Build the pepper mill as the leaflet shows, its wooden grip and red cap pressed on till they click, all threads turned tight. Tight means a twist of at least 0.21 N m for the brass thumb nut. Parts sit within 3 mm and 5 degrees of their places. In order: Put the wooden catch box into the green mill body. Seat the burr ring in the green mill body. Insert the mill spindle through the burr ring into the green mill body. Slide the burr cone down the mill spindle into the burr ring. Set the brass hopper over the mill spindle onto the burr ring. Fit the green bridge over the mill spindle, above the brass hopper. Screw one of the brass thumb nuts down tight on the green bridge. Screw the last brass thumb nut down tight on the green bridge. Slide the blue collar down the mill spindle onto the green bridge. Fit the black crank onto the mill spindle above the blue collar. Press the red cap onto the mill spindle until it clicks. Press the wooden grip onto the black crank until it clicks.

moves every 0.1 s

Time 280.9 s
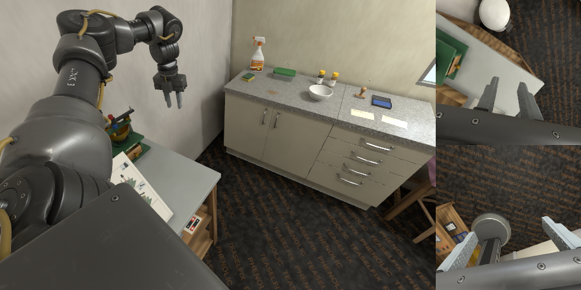C544 R647594255500600500575500433110e638512196 L457611420501600500599499483033e430535365 E542544

L499500500 B500500556
R499500500 B500500561
R499500500 B500500565
L499500500 B500500570
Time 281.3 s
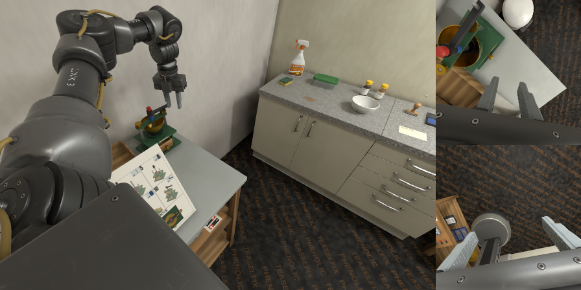C544 R647594255500600500575500433110e638512196 L456611420501600500599499483033e430535365 E542544

L499500500 B500500575
B500500578
R499499500 B500500579
R499499500 B500501582
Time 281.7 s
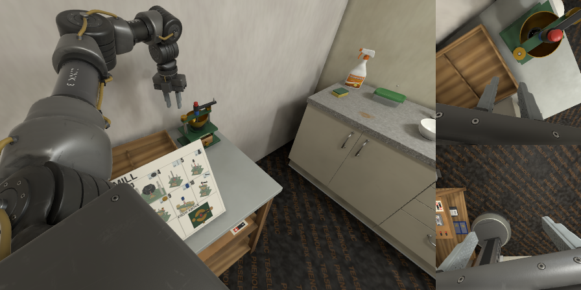C544 R647594255500600500575500433110e638512196 L456612420501600500599499483033e430535365 E542544

B500501582
B499501584
B499501583
B500501581
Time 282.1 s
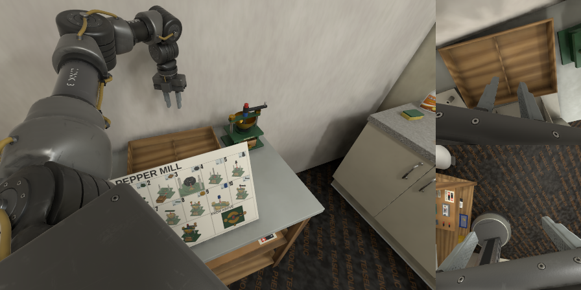C544 R647593255500600500575500433110e638512196 L456612420501600500599499483033e430535365 E542544

L499499499 B500501580
B500501578
B499501575
B499501572
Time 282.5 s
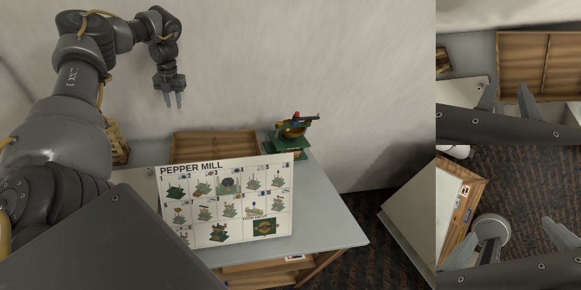C544 R647593255500600500575500433110e638512200 L456611419501600500599499483033e426535363 E542544

B499501568
B500501564
L501500500 B500501557
R501501499 B500501552
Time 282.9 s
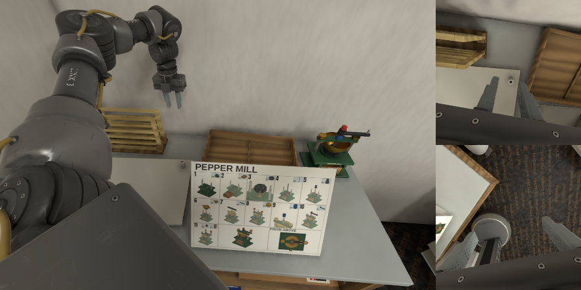C544 R647593255500600500575500433110e638512196 L456612419501600500599499483033e430535365 E542544

B499501546
R501500498 L501499499 B499501540
B499501534
B500501526
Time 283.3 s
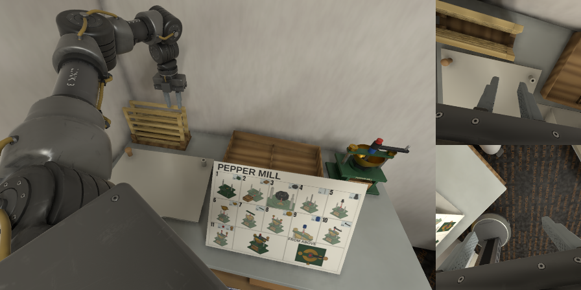C544 R647593255500600500575500433110e638512196 L456611420501600500599499483033e430535365 E542544

L501500500 B500501519
L502500500 B499501511
R501501498 L503499500
hold
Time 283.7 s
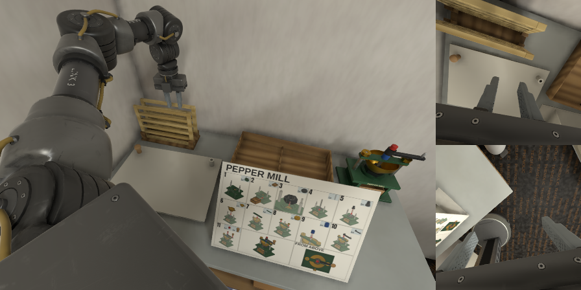C544 R647593255500600500575500433110e638512195 L457612420501600500598499483033e431535365 E542544

hold
hold
hold
L489510500500500500507e492501498 B500500500
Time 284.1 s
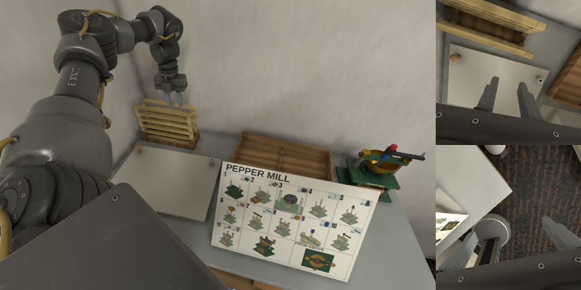C544 R647594255500600500575500433110e638512195 L457611420501600500599499483033e431535365 E542544

L478519498500501500513e483506496
L468528497e477513495
L461533498500502500500e477516495
L458536498
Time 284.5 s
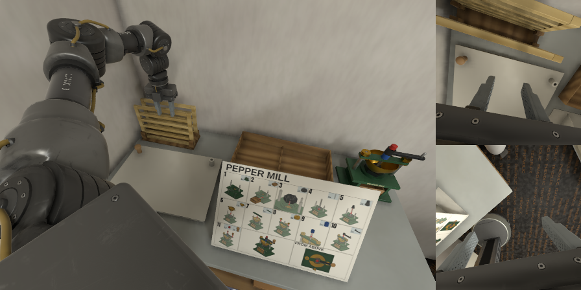C544 R647593255500600500575500433110e638512195 L444623419500600500598500481046e423539364 E542544

L460536498500502500500
L460536497
L459535497500501500500e481525495
L459535497500502500500e486526495
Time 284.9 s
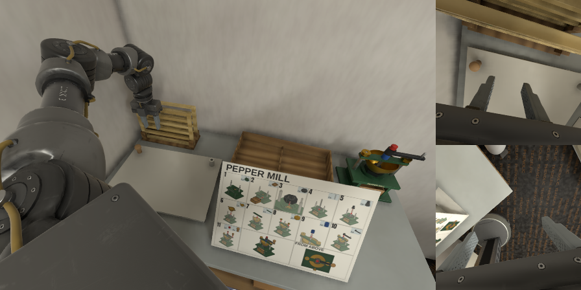C544 R647594255500600500575500433110e638512195 L426639418501600500598499479046e414549361 E542544

L459535497e490524496
L461534498501501500500
L464531498501501500500
L473523499
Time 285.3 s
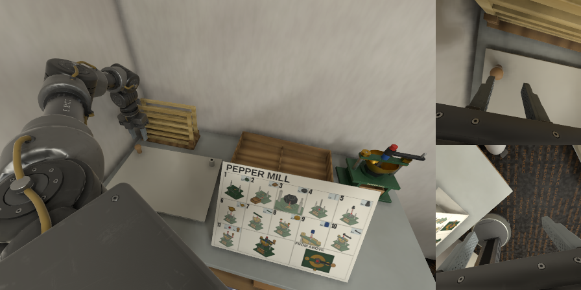C544 R647594255500600500575500433110e638512195 L410654416501600500597499477046e412558360 E542544

L483514499500501501500
L493507499
hold
hold
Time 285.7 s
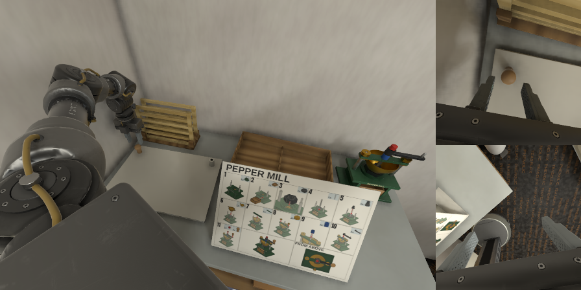C544 R647594255500600500575500433110e638512195 L405658416500600500597500476046e412561360 E542544

L500499500
L500501500
L500510500
L500519499501500499500
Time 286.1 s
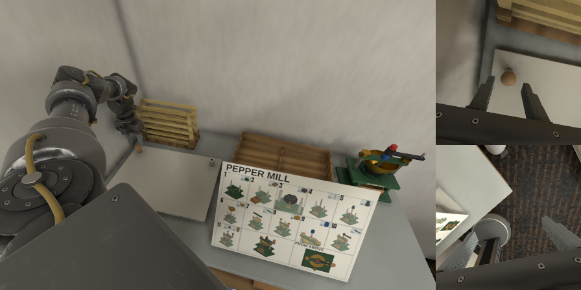C544 R647594255500600500575500433110e638512195 L405661416500600500597500476046e413562360 E542544

L500523499
L500522500
L500515500
L500506500
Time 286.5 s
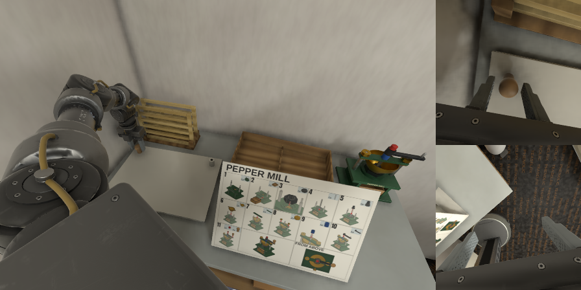C544 R647594255500600500575500433110e638512195 L405669416500600500597500476046e415568360 E542544

L500501500
hold
hold
L500500500500500500460
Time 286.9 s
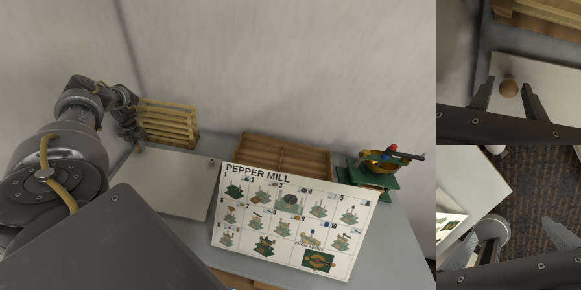C544 R647594255500600500575500433110e638512195 L405669416501600501597500476046e415568360 E542544

L500500500500500500460
L500500500500500500460
L500499500500500500471
hold
hold
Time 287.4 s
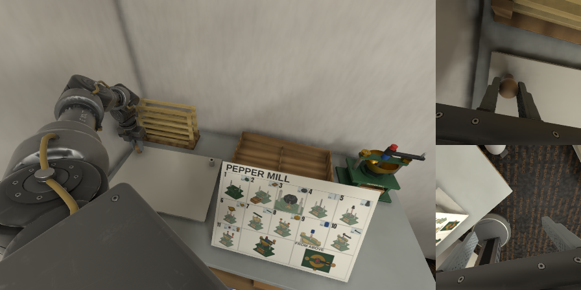C544 R647594255500600500575500433110e638512195 L405669416501600501597500476028e415568360 E542544

hold
L505484500
L511468500500499500500
L521461500499498501500
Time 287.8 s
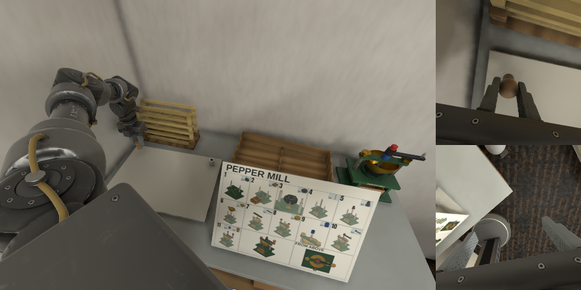C544 R647594255500600500575500433110e638512195 L408660416500600501597500477028e412563360 E542544

L530461499499497501500
L534462500499496501500
L535463501499496500500
L535464501499496500500
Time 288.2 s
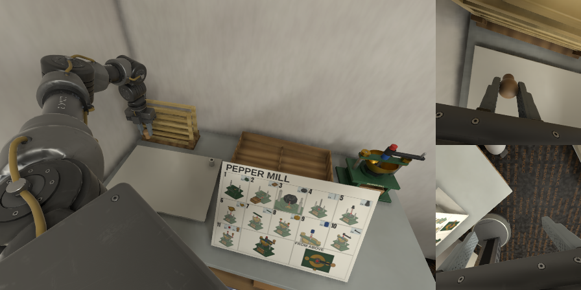C544 R647594255500600500575500433110e638512195 L423643417500600500598500482028e412555360 E542544

L535463501499496501500
Re500500499 L534462500500496501500e514480506
L535462500500496500500e517474506
L535462500499496500500e520473506
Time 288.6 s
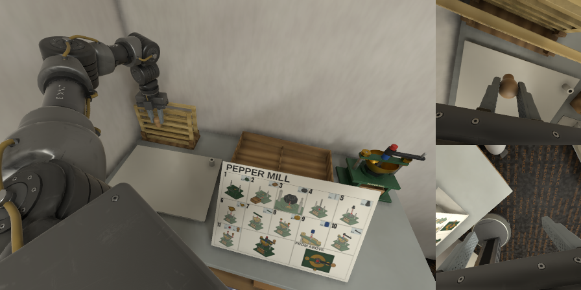C544 R647593255500600500575500433110e638512195 L438626417499600499599501489028e417546362 E542544

L534463500499496501500e523474506
L533465501500496501500e523475505
L530468501500497500500e523475504
L521477500499498500500e519481502
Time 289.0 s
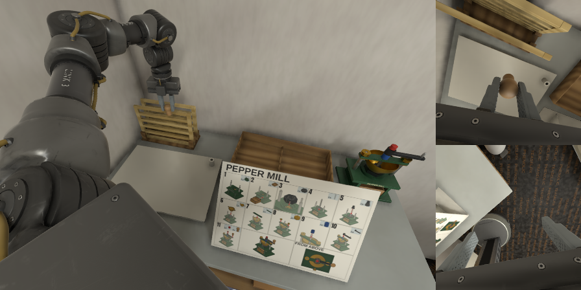C544 R647594255500600500575500433110e638512195 L451612417498600499600502494028e426535364 E542544

L514484500e513488501
L506493500500499500500e505494500
hold
hold
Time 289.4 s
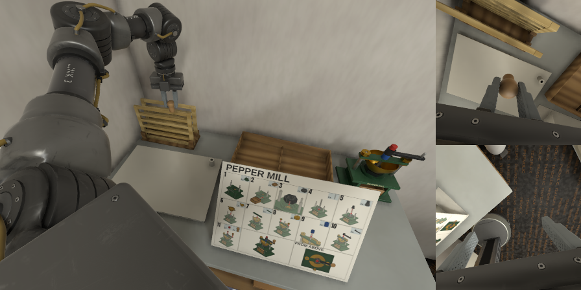C544 R647594255500600500575500433110e638512195 L454609417498600499600502495028e430532364 E542544

L500500500
hold
B500500496
B500500489
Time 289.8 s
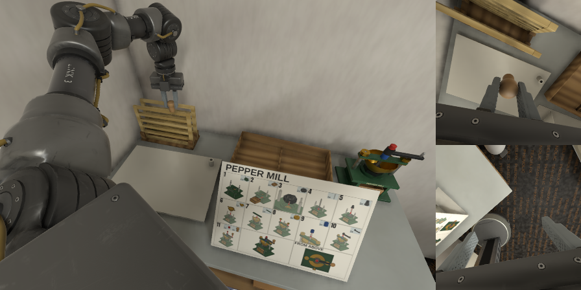C544 R647594255500600500575500433110e638512195 L454610417498600499600502495028e430532364 E542544

B500500480
B500500472
R501500498 L502499499 B500500465
B500500459
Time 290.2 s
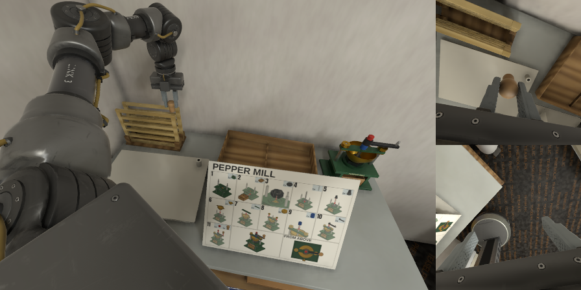C544 R647593254500600500575500433110e638512197 L454610417498600498600502495028e428532363 E542544

B500500452
R500500499 L501499500 B500500445
B500500439
B500500435
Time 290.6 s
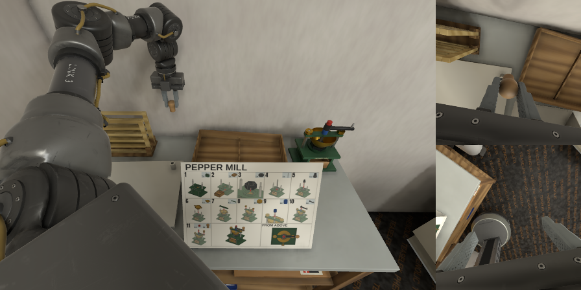C544 R647593254500600500575500433110e639512198 L454609417498600498600502495028e427531363 E542544

R501500498 B500500430
B501500426
R500500499 B501500423
L501500500 B500500421
